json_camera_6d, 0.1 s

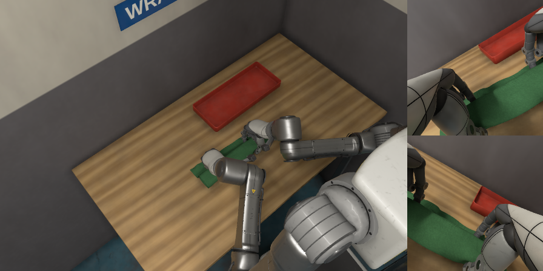R 172 36 1416, -8 60 80, -61 -66 43, 30, tips 13 18 134, 17 79 136, 7 48 67, -11 47 60. L 54 116 1369, 13 45 88, 62 66 -43, 30, tips 13 -17 134, 16 -78 136, 7 -48 68, -11 -47 60. Base. Camera 1269, -3 -53 -85
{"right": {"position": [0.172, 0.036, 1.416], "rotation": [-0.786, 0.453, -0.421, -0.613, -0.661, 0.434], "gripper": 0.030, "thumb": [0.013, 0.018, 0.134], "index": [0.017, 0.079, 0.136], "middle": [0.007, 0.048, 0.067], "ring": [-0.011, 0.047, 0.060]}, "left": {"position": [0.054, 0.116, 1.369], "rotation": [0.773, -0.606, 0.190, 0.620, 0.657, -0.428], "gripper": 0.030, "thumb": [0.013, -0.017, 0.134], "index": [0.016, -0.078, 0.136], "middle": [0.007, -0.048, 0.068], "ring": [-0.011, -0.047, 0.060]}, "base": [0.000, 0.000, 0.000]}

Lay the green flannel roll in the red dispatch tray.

{"right": {"position": [0.172, 0.030, 1.406], "rotation": [-0.785, 0.454, -0.422, -0.615, -0.659, 0.434], "gripper": 0.014, "thumb": [0.016, 0.050, 0.126], "index": [0.020, 0.048, 0.126], "middle": [0.007, 0.048, 0.067], "ring": [-0.012, 0.047, 0.060]}, "left": {"position": [0.053, 0.110, 1.359], "rotation": [0.774, -0.604, 0.190, 0.619, 0.658, -0.429], "gripper": 0.015, "thumb": [0.016, -0.050, 0.126], "index": [0.020, -0.048, 0.126], "middle": [0.007, -0.048, 0.067], "ring": [-0.011, -0.047, 0.060]}, "base": [0.000, 0.000, 0.000]}
